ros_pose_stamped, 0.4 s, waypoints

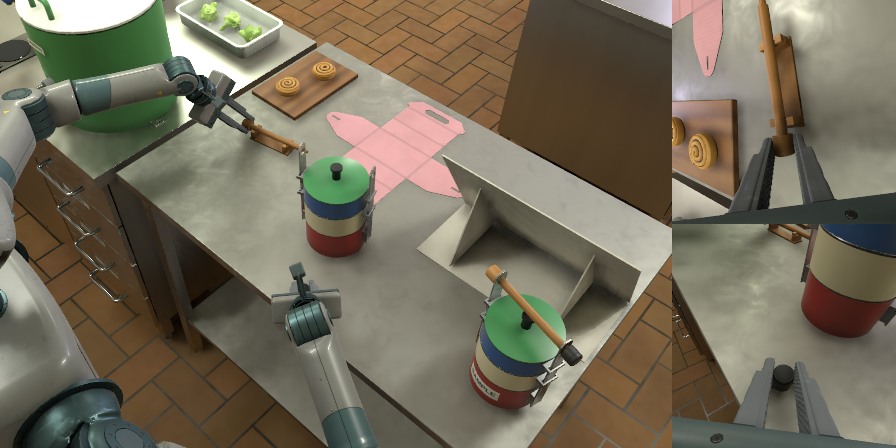R 569 29 22, 42 64 -65, 83 -55 0, 25. L 770 527 32, 57 -5 -82, -80 -25 -54, 24. Base. Camera 103 -625 1163, 42 50 -76, 77 -64 1
right_pose: {position: {x: 0.5690, y: 0.0288, z: 0.0217}, orientation: {x: -0.799, y: -0.430, z: -0.371, w: 0.199}}
right_gripper: {position: 0.0247}
left_pose: {position: {x: 0.7699, y: 0.5268, z: 0.0324}, orientation: {x: -0.749, y: 0.592, z: -0.249, w: 0.165}}
left_gripper: {position: 0.0244}
base: {forward: 0.0000, left: 0.0000, turn_left: 0.000}

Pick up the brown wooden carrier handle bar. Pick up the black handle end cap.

right_pose: {position: {x: 0.5831, y: 0.0058, z: 0.1048}, orientation: {x: -0.857, y: -0.270, z: -0.350, w: 0.265}}
right_gripper: {position: 0.0147}
left_pose: {position: {x: 0.6946, y: 0.4613, z: 0.1355}, orientation: {x: -0.751, y: 0.568, z: -0.264, w: 0.210}}
left_gripper: {position: 0.0005}
base: {forward: 0.0001, left: 0.0000, turn_left: 0.000}
